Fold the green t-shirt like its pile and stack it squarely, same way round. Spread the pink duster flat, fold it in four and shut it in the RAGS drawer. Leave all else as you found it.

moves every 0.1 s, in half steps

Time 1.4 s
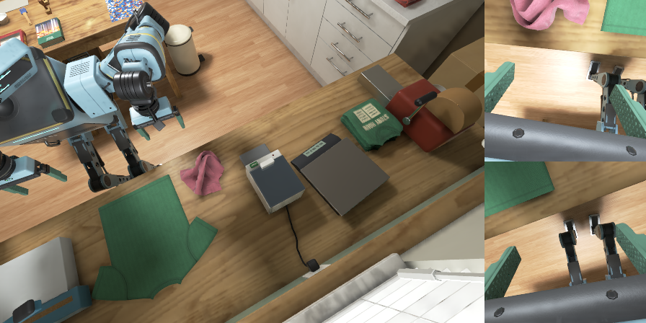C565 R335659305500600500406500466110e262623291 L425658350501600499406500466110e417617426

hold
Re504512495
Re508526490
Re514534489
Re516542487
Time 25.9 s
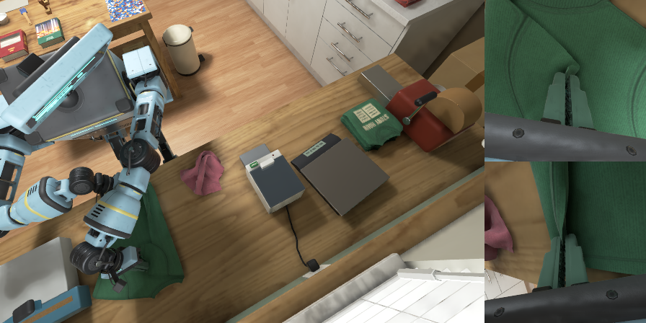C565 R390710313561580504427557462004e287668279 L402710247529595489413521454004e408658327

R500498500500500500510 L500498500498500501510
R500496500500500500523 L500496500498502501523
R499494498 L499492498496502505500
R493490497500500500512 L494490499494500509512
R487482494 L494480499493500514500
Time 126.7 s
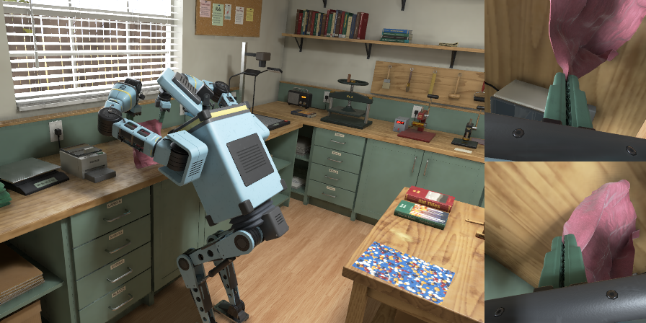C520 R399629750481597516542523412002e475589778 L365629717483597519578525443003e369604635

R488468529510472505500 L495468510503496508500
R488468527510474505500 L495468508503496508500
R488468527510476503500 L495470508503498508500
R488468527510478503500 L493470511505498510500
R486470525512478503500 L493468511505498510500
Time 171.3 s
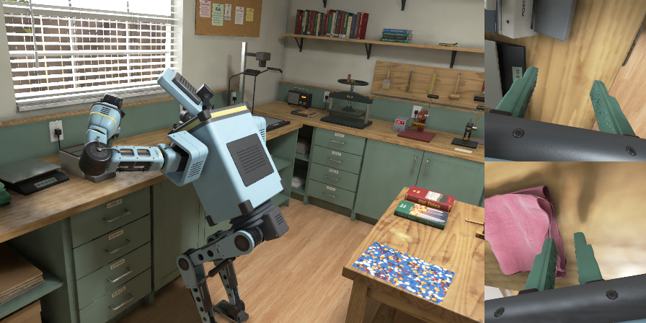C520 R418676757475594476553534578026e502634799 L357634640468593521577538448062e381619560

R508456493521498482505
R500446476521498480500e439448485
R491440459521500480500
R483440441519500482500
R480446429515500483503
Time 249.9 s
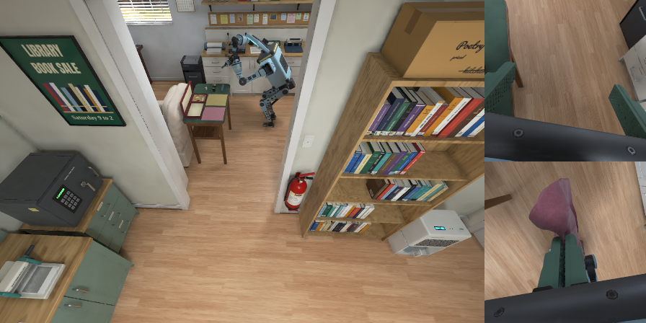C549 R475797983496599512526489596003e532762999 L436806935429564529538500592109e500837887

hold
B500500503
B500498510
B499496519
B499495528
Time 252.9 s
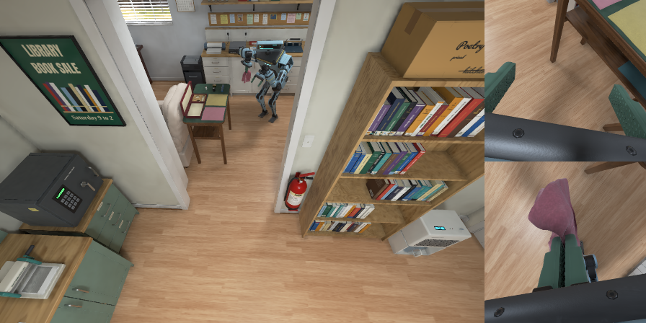C549 R509797868487599502426489567003e497762938 L534806811442564450435500576109e606837847

B498498512
B497496521
B496494530
B495492538
B494491546
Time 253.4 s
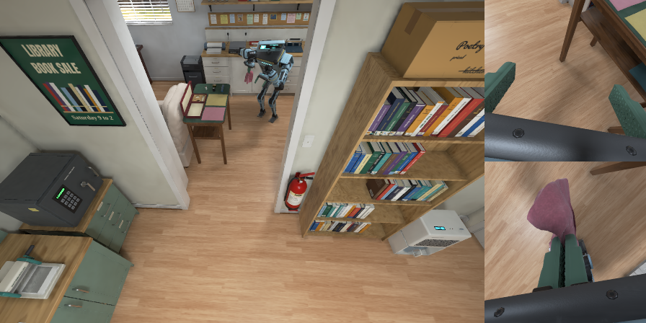C549 R518797863487599501421489560003e500762932 L548806808446564445428500570109e616837850

B493490553
B492488559
B491487565
B490486570
B490485574
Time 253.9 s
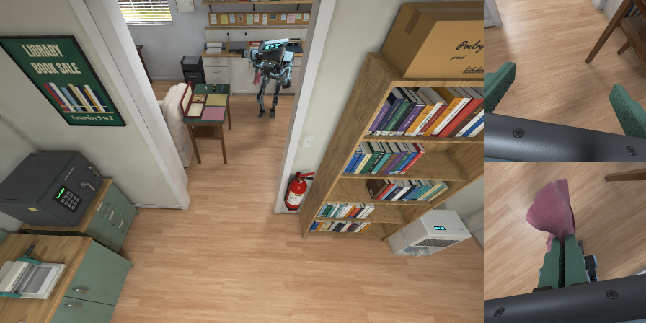C549 R543797853487599498409489540003e509762916 L584806807460564434414500552109e641837863

B490484577
B490484580
B489484580
B489484582
B490484581
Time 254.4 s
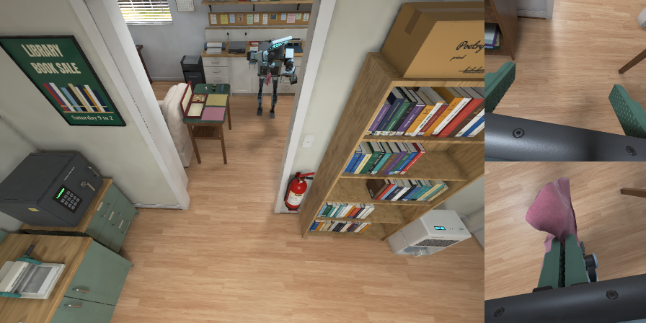C549 R578797849489599494401489511003e527762899 L631806818482564425403500524109e668837888

B490484580
B490484577
B490485574
B490486570
B491487564
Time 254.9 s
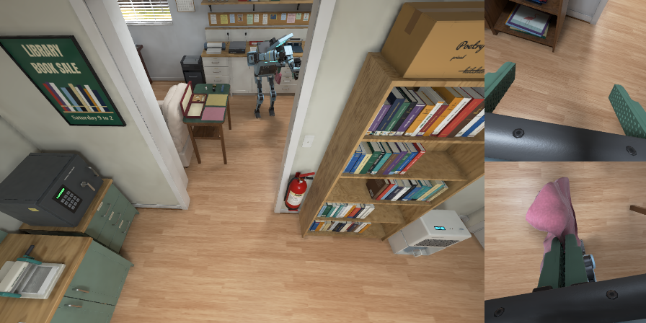C549 R610796855491599491402489482003e547762888 L670806840504564423400500495109e686837919

B492489558
B493490552
B494491545
B495493537
B496495528
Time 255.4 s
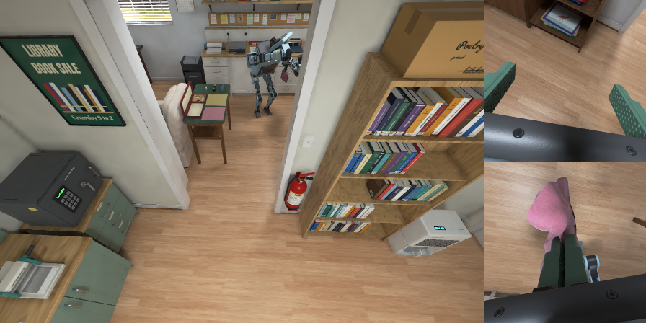C549 R630796864493599490407489464003e562762885 L692806861518564425403500476109e692837941

B497496520
B499497511
hold
hold
hold
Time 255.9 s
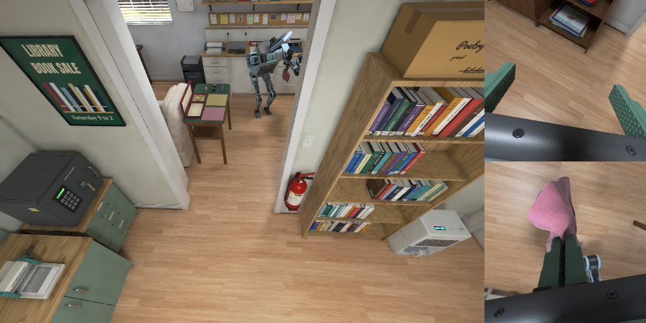C549 R634797866493599489409489460003e565762884 L696806865521564426404500472109e693837945

hold
hold
hold
hold
hold
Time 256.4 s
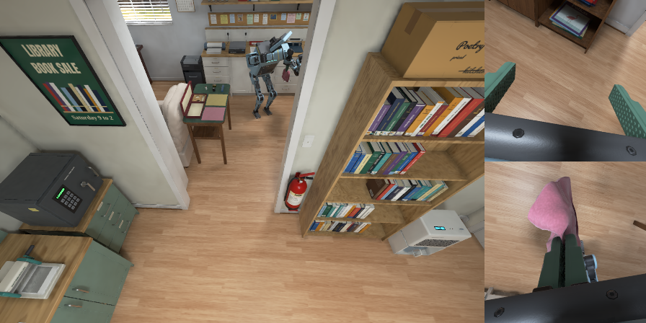C549 R634797866493599489409489460003e565762884 L696806865521564426404500472109e693837945

hold
hold
hold
hold
hold
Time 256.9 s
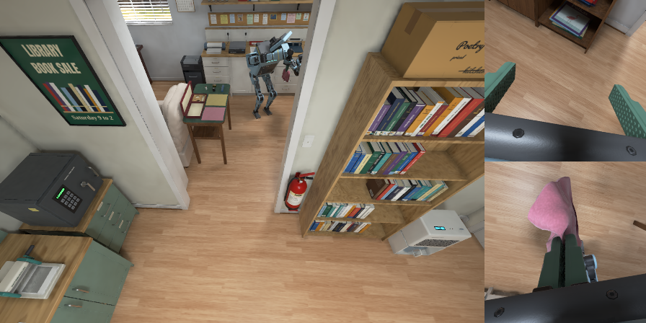C549 R634797866493599489409489460003e565762884 L696806865521564426404500472109e693837945

hold
hold
hold
hold
hold
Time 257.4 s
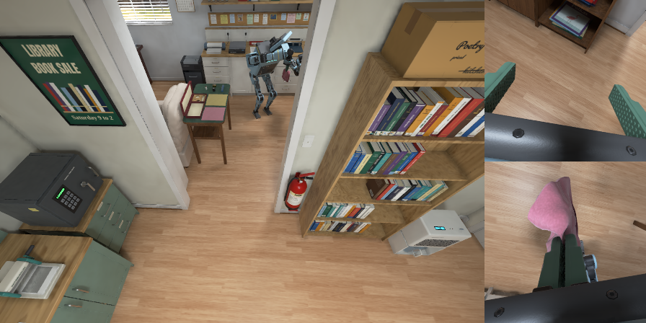C549 R634797866493599489409489460003e565762884 L696806865521564426404500472109e693837945

hold
hold
L507500508500492500500
L515500514502486501500
L522502520502482501500
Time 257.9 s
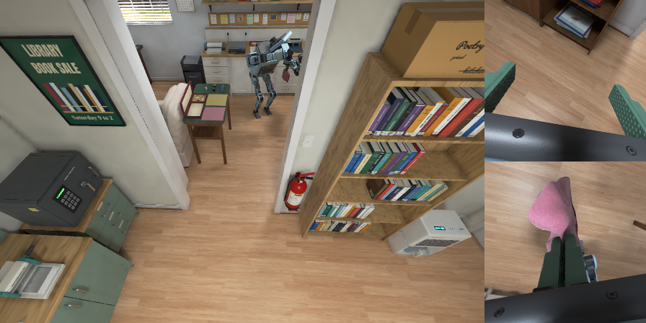C549 R634797866493599489409489460003e565762884 L697806867525564428406500467109e693837945

L522500522501478503500
L524502523503476504500
L526500524504476502500
L529500528504476502500
L528500529502474501500e541478520
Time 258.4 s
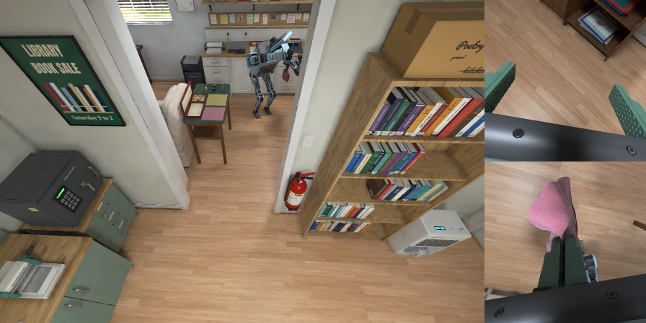C549 R634797866493599489409489460003e565762884 L704806873539567436415499448109e695836946

L528500529502472501500e579450543
L530502530504472502500e586432551
L531504531503472504500e574428548
L529504532503472504500e561430544
L529502532503474504500e548430539
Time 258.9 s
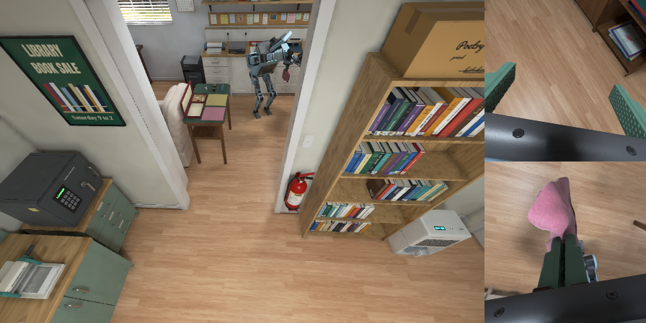C549 R634797866493599489409489460003e565763884 L712807882553568450432499427109e714820958

L527500531503474504500e537432534
L526502528503474504500e530438530
L526502528503476504500e523442527
L525500526503476504500e519448525
L522500524503478504500e512454517
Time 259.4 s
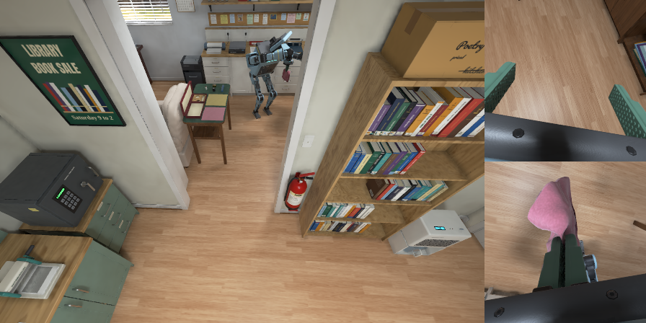C549 R634797866493599489409489460003e565762884 L719807890562571466452499412109e722803967

L518502522504482502500e511460519
L515500519502484501500e505466512
L510500512e502482505
Le501494503
L500500500500500500500
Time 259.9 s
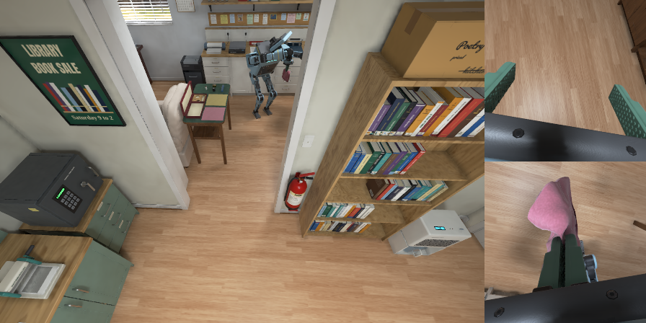C549 R634797866493599489409489460003e565763884 L722807894564572474462500407109e724796970

hold
L498498499
L495498493499504497500
L491498487498510495500e501490503
L488498483496512494500e502486505
L488498483496512494500e501490503
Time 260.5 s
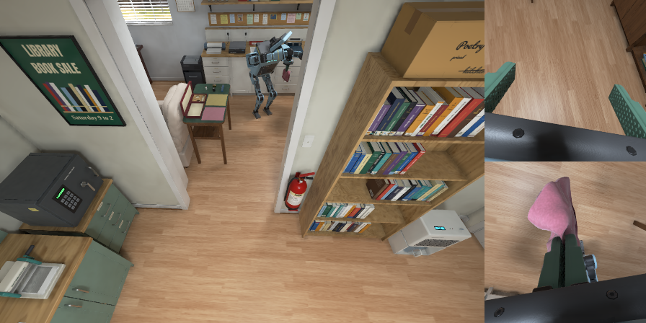C549 R634796866493599489409489460003e565762884 L721807891565569469457500410109e724794970

L493500488497508496500e501492503
Le500498500
hold
hold
hold
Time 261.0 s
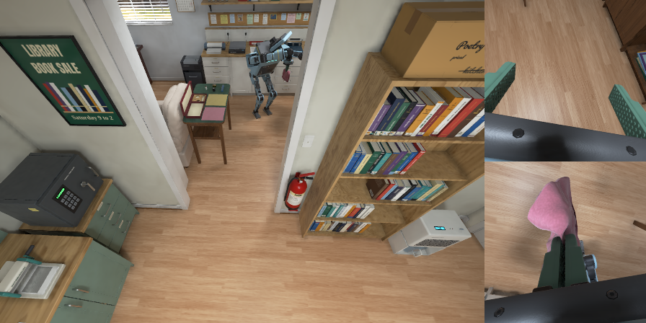C549 R634797866493599489409489460003e565763884 L720807890565568466454500411109e724794970

hold
L495500491499508497500
L489502481498516495500
L483502476499518497500
L481500475498520499500
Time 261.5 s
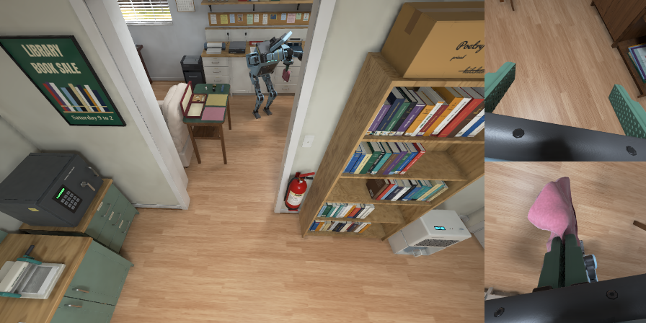C549 R634797866493599489409489460003e565763884 L717807885562566458444500417109e724794969

L479500474500522500500
L479500474500522500500
L478500471500520500500
L478500471500520500500
L477500473500522500500
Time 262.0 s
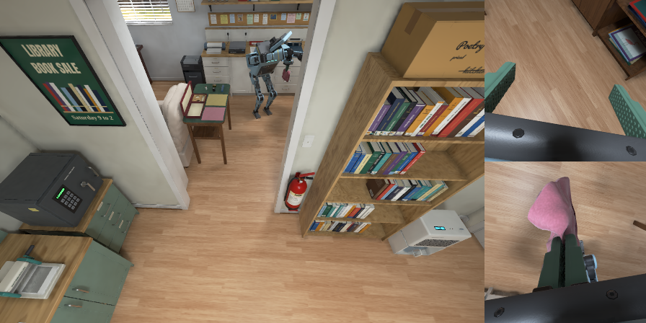C549 R634797866493599489409489460003e565763884 L711807878553566447429500430109e723795968

L477500473498520499500e500496500
L477500473497520501500
L479498474500520500500
L481500475500518500500
L482500478500516500500
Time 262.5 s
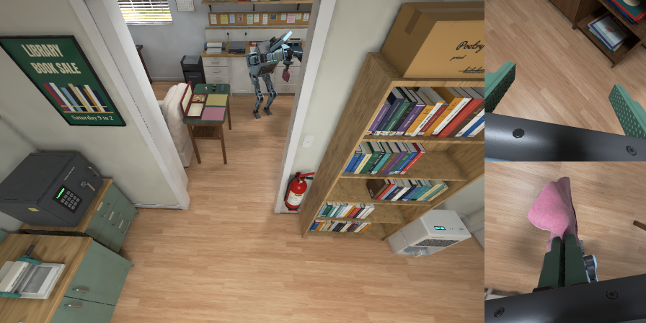C549 R634797866493599489409489460003e565762884 L706807871543566438417500444109e722795967

L483500480500514500500
L486500484500512500500
L492500489
L497500496500502500500
hold
hold
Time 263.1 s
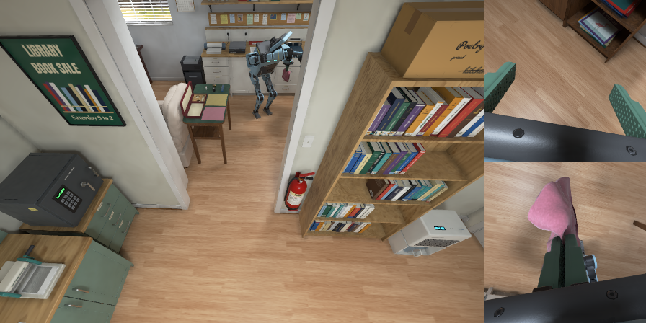C549 R634797866493599489409489460003e565762884 L703806868538566435414501450109e722795965

hold
Le498524495
Le492548485
Le486560480
L499500497e482558478
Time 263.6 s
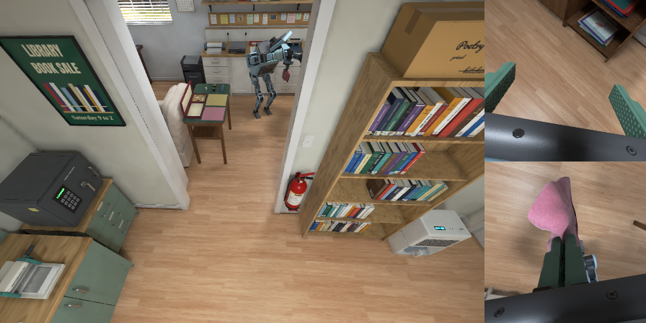C549 R634796866493599489409489460003e565762884 L703806868538566435413500450109e720804962

L499500497e481556480
L500498500498500499500e476558477
L500498500e469560473
Le466558474
Le462552472
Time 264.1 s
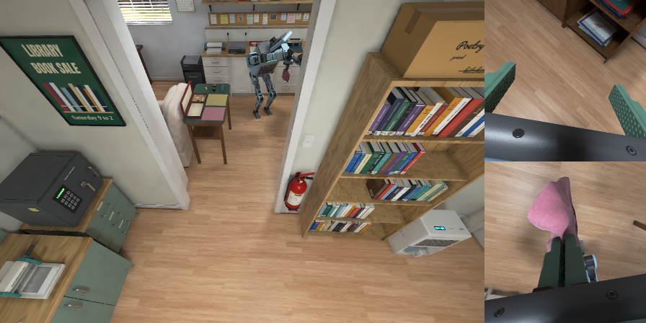C549 R634796866493599489409489460003e565762884 L703806868538565434413500450109e713819956

Le457550470
Le452548470
L498498499e450544471
Le446540469
Le443536470
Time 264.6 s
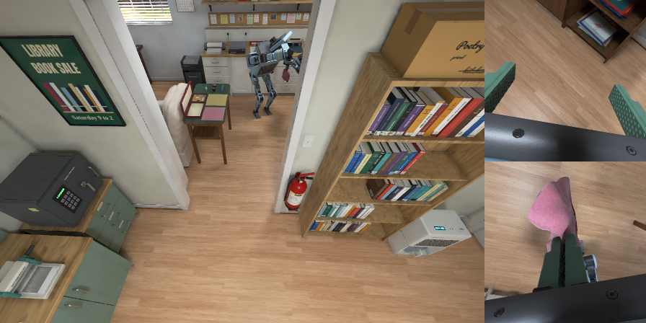C549 R634797866493599489409489460003e565762884 L703807868538566435413500450109e700832948

L501500498e441532471
Le454522480
L500500500
hold
hold
hold
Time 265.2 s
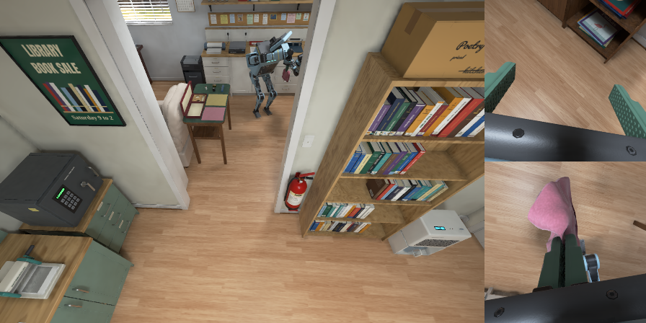C549 R634797866493599489409489460003e565762884 L703807868538566435414500450109e691837943

B504499498
B511497494
B521495489
B531492484
B539490479
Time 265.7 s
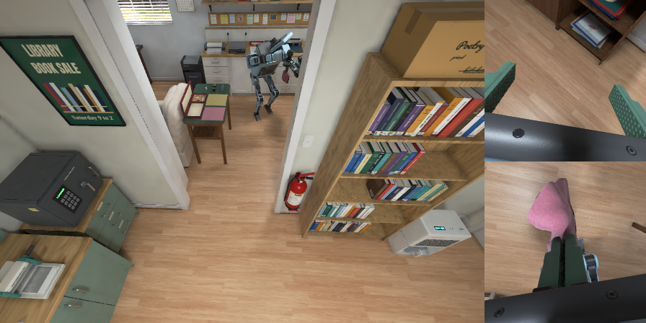C549 R630796854493599489407489464003e563762876 L700806853536565433412500453109e690836932

B546488475
B552486473
B557484470
B561483467
B564482466
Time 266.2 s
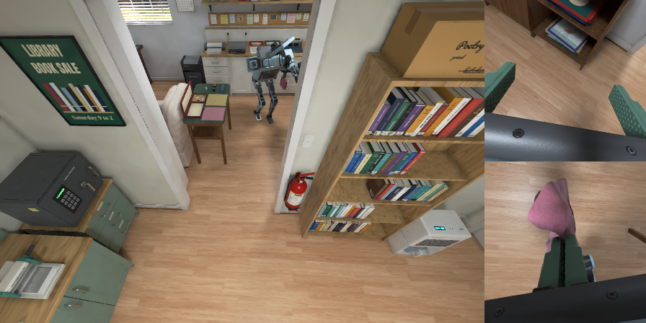C549 R617797817492599490404489475003e553762849 L686807808528566430407500464109e686836890

B565482466
B565482465
B563482466
B561483468
B558484470
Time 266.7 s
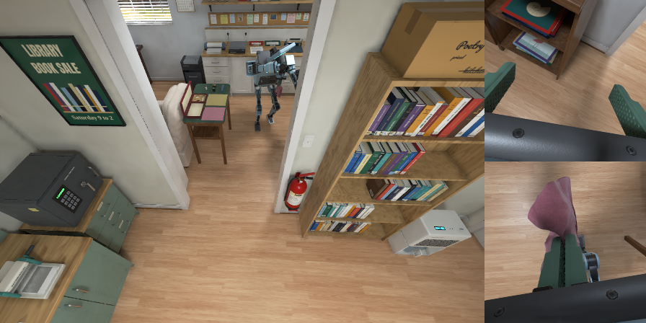C549 R598797778491599492401490487003e538762817 L665807760519566427403500476109e675836841

B552486472
B545488476
B538490480
B529492484
B520495489
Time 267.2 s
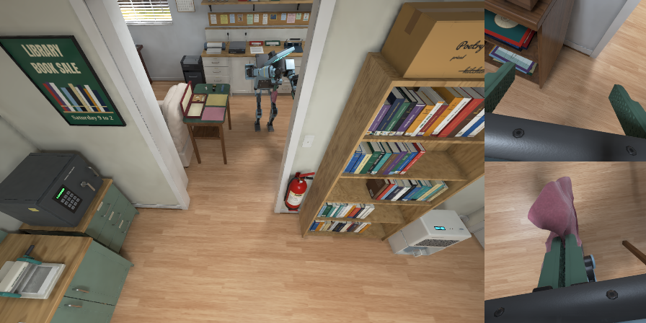C549 R583797755490599493401490495003e526762798 L649807732513566426401500483109e665836809

B511497494
B505499497
B508501496
B517503492
B528504488
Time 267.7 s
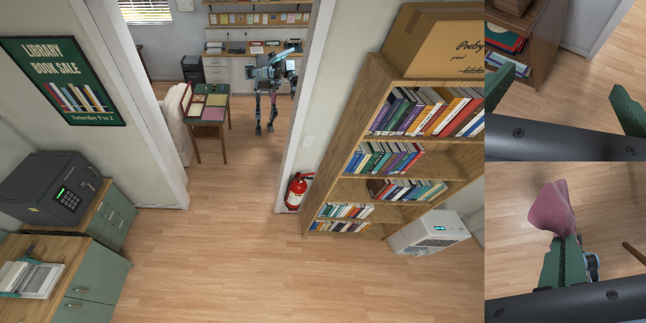C549 R581796749490599492401489497003e524762793 L646806725511565425401500486109e663836801

B537505483
B545505479
B552506476
B558506474
B562507471
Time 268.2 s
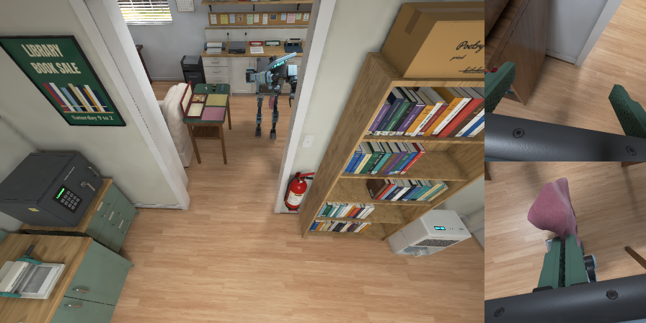C549 R572796722489599493401489506003e519762772 L634806692504565424400500495109e658836769

B565507469
B567507469
B568507469
B566507469
B563507470
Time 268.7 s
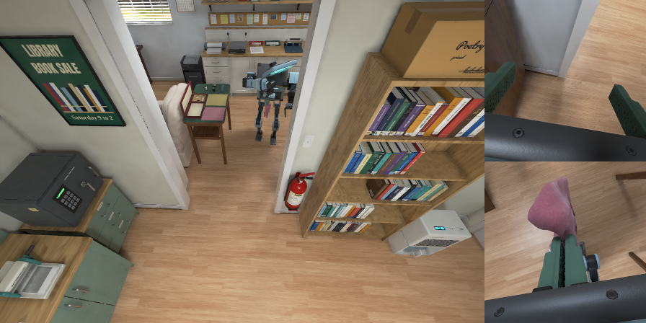C549 R556797687488599495402489518003e510762744 L614807650495566425400500506109e647836724

B559507472
B554506475
B547505478
B540505481
B531504485
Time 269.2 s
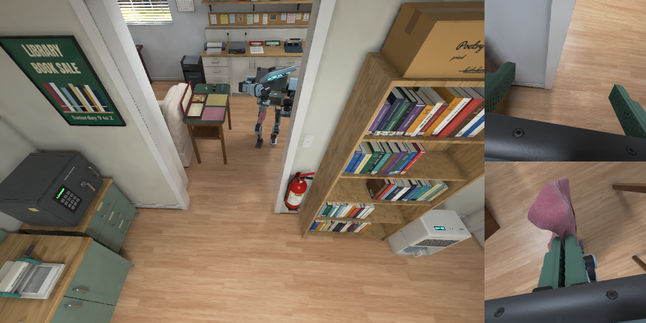C549 R541797663488599496404489526003e500762723 L597807622489566425401500515109e635836691

B522503489
B513502494
B506501498
B507501496
B516503491
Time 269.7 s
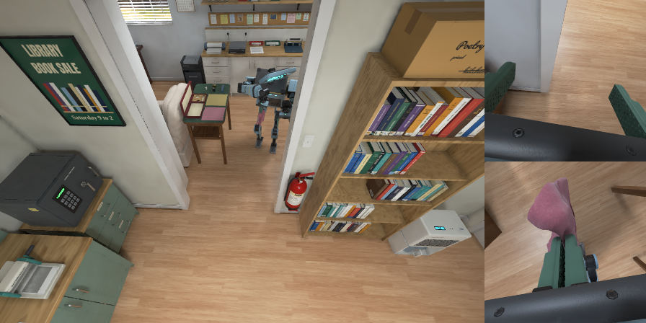C549 R538796659488599496405489528003e497762717 L592806616487565425402500517109e632836682

B527505486
B537507481
B546508476
B553509472
B558509469
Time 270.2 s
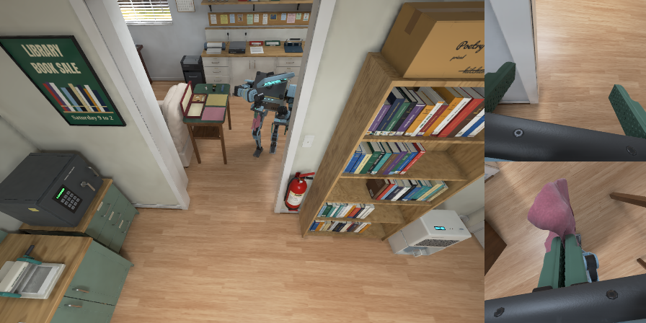C549 R523796639488599497407489536003e489762703 L573806592481565427403500526109e620836657

B562510467
B565510466
B565511465
B565511465
B564510466
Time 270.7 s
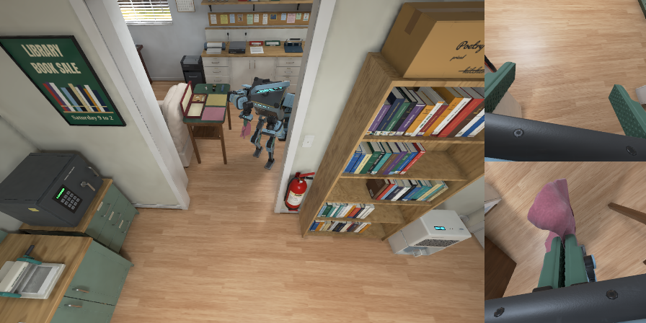C549 R498796612487599499413489548003e472762681 L541807559471566430408500538109e596836618

B561510468
B556509470
B549508473
B542507477
B534506482
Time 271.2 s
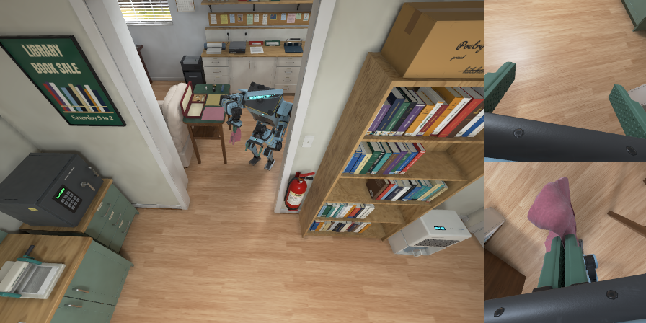C549 R475797594487599500419489557003e456762664 L513807536464566434412500548109e572836588

B525505487
B515503492
B506501497
B507501499
B516502499
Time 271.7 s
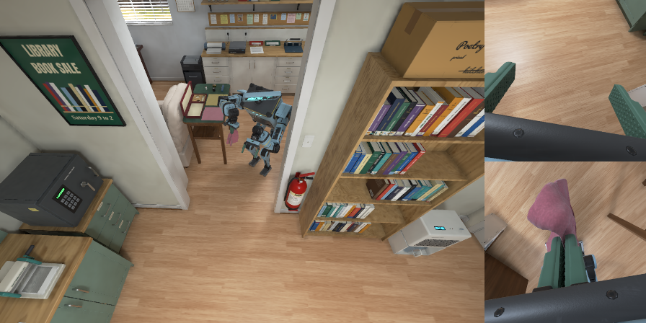C549 R470796591487599500420489559003e451762659 L507806532462565434413500550109e566836580

B529504497
B541506496
B550508495
B556509495
B560509494
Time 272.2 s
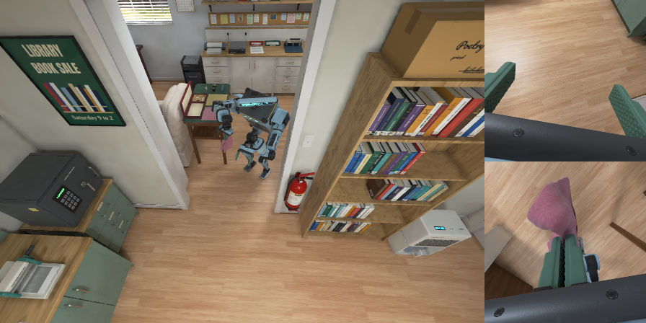C549 R456796569487599501421489560003e440762640 L492806509462565435414500551109e553836560

B563509494
B564509493
B563509493
B559509494
B553508495
